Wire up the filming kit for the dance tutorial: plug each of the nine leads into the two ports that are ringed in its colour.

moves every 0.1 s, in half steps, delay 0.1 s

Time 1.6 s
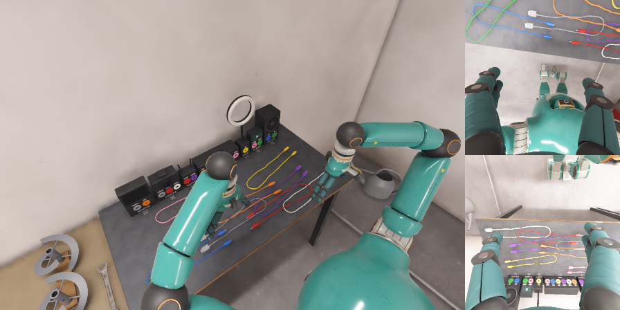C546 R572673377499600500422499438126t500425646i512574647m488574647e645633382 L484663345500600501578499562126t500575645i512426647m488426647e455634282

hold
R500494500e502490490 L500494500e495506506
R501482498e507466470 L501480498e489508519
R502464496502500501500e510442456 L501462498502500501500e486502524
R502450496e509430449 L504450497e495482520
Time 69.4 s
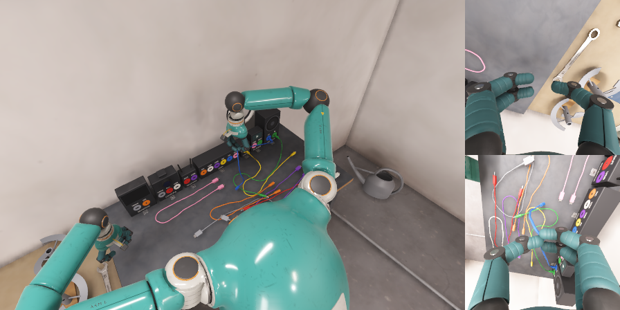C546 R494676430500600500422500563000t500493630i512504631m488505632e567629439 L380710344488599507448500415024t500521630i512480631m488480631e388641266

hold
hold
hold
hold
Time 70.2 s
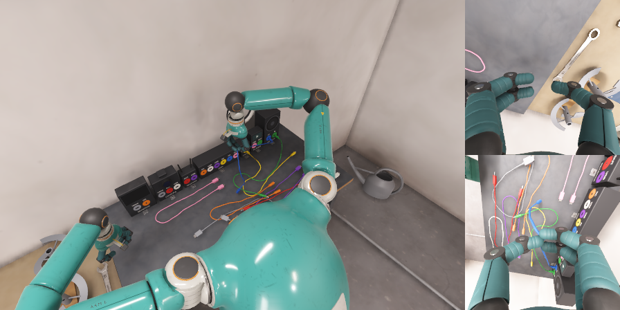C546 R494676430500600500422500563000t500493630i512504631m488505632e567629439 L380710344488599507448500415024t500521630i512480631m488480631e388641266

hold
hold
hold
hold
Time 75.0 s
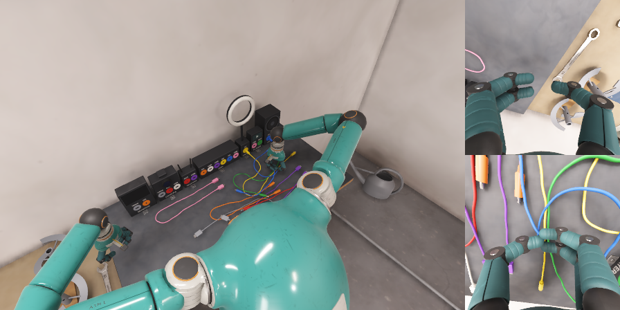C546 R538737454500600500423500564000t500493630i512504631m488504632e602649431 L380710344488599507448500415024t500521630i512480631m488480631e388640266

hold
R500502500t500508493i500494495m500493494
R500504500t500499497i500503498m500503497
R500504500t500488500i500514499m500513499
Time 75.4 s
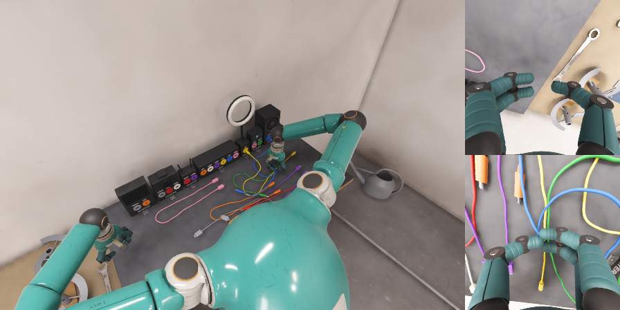C546 R538738454500600500423500564000t500493630i512504631m488504631e602649431 L380710344488599507448500415024t500521630i512480631m488480631e388640266

R500504500t500484500i500517500m500517500
R500506500t500484501i500516501m500516501
R500506500t500492501i500509501m500508501
R500504500t500497500m500503500
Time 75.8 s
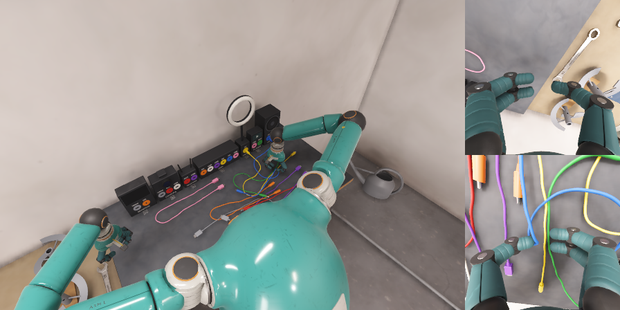C546 R538739454500600500423500564025t500478630i512520630m488520631e602649431 L380710344488599507447500415024t500521630i512480631m488480631e388640266

R500500500i500501500
R500482500
R496458498500498500500
R487444494501490498500t500501500
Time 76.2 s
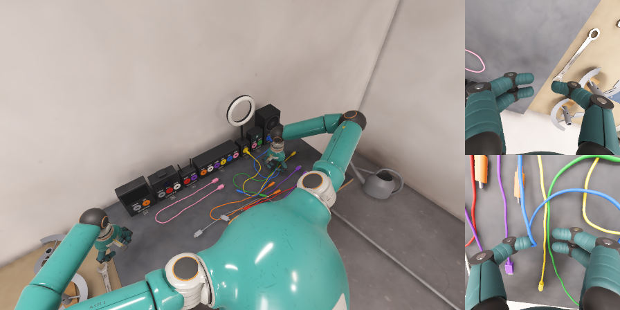C546 R538736454500600500423500564028t500477630i512522631m488521631e602649431 L380710344488599507447500415024t500521630i512480631m488480631e388640266

R474446485501480498500
R456466472504462497500e473488514
R440486463505444498500e457494526
R435498460505430498500t500503499i500498499m500498499e457506530
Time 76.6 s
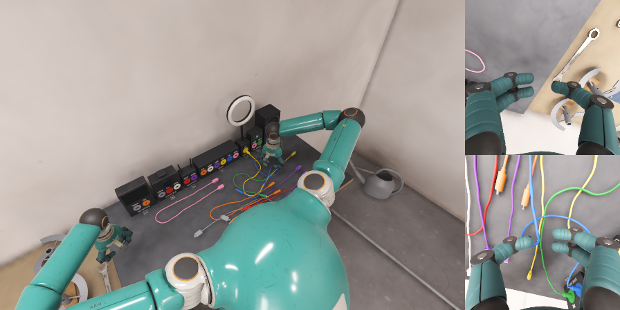C546 R531727449501600502411500545027t500478629i512522630m488521631e600646431 L380710344488599507448500415024t500521630i512480631m488480631e388640266

R437500461505424498500t500500499i500499500m500499500e452510531
R440502463507422499500t500503498i500497499m500497499
R440502463509422500500t500506497i500495498m500494498
R444502465508424502500t500508497i500493497m500493497
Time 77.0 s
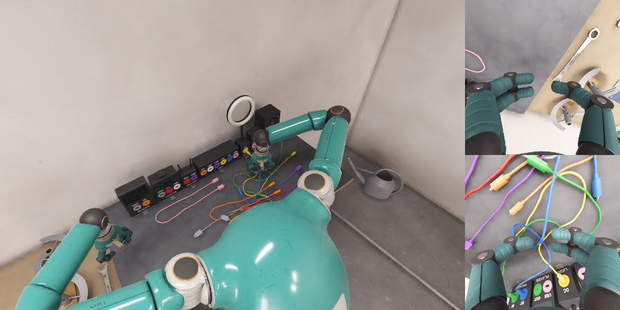C546 R517727441499600508401500489023t500479628i512520630m488520630e590648438 L380710344488599507448500415024t500521630i512480631m488480631e388640266

R444504465507424503500t500498502i500501501m500501501
R440508463506422505500m500504502e452504517
R438512462505426504500e449506518
R440514463505434504500
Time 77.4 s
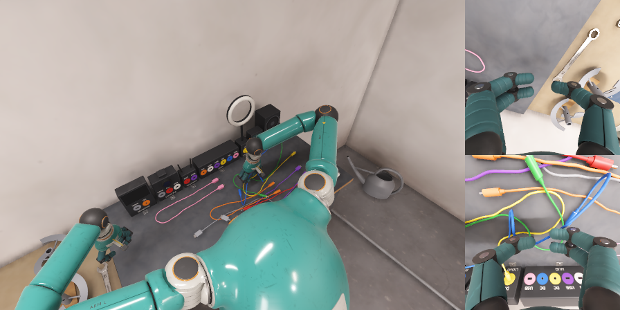C546 R504728433492599511423500436021t500480629i512519630m488518630e580649442 L380710344488599507448500415024t500521630i512480631m488480631e388640266

R446518465504446506500
R457516473503466504500
R471512482499486502500
R485506490499496502500
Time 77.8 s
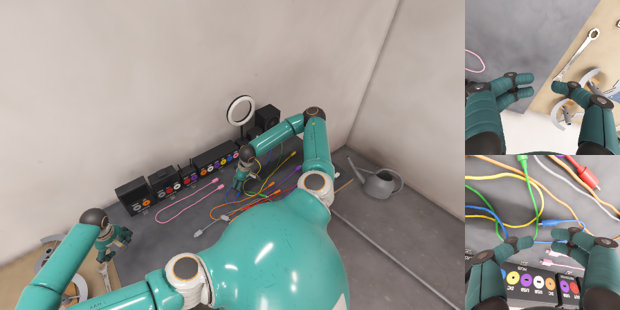C546 R493732426486599509448501414024t500479630i512520630m488520631e570653445 L380710344488599507448500415024t500521630i512480631m488480631e388641266

R493504497500498500500
hold
R500500500
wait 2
R500500500500514500500
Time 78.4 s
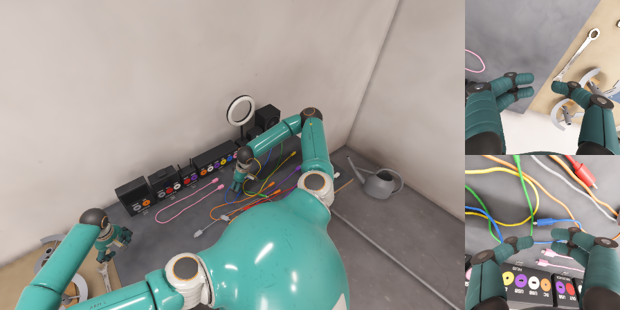C546 R492732425486599509449500414024t500479630i512520630m488520631e567654446 L380710344488599507448500415024t500521630i512480631m488480631e388641266

R499500497500530500500
R498500495500548500500
R497500496500564500500
R497500496500572500500e470502503
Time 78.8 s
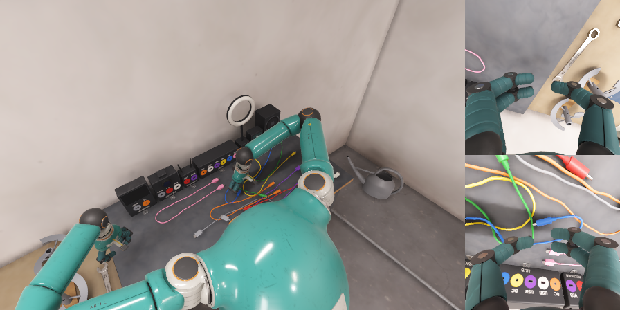C546 R492732425488599512432500426024t500479630i512520630m488520631e565655446 L380710344488599507448500415024t500521630i512480631m488480631e388641266

R497500496500574500500
R499500497500576500500
R499500497500576500500
R497500496500576500500e471504502
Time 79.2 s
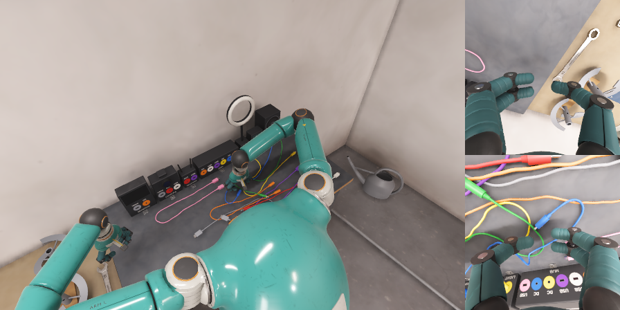C546 R492732425496599517404500473024t500479630i512520630m488520631e559656447 L380710344488599507448500415024t500521630i512480631m488480631e388641266

R497500496500572500500
R496500498500562500500
R498500499500552500500
R499500497500538500500
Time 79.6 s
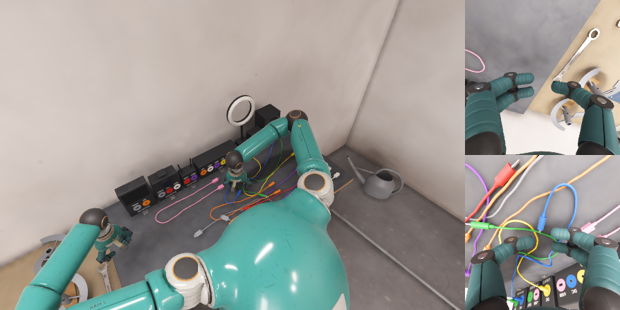C546 R491732424504599517403500524024t500479630i512520630m488520631e553657447 L380710344488599507448500415024t500521630i512480631m488480631e388641266

R501500498500522500500
R500500500500512500500
hold
R498500499
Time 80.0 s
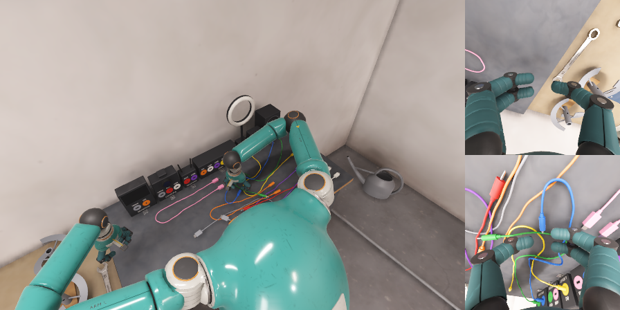C546 R491732424508599515410500544024t500479630i512520630m488520631e552658447 L380710344488599507447500415024t500521630i512480631m488480631e388641266

hold
hold
hold
R498526499
R499550497502500501500
